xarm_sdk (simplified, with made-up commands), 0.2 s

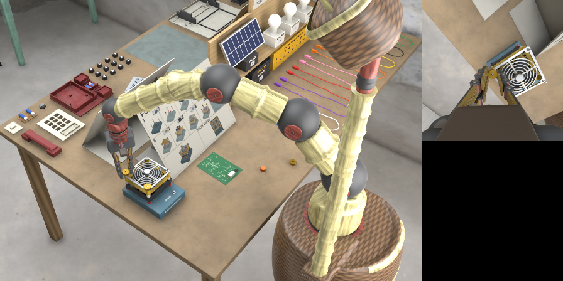R 732 218 938, -1 0 -100, -53 -84 0, 22. Base. Camera -290 1011 2323, 44 -56 -70, -78 -62 0
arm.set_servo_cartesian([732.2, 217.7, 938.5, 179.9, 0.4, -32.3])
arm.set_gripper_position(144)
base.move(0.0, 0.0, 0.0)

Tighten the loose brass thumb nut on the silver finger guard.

arm.set_servo_cartesian([733.3, 217.4, 939.5, 179.7, -0.2, -59.8])
arm.set_gripper_position(87)
base.move(0.0, -0.2, 0.0)
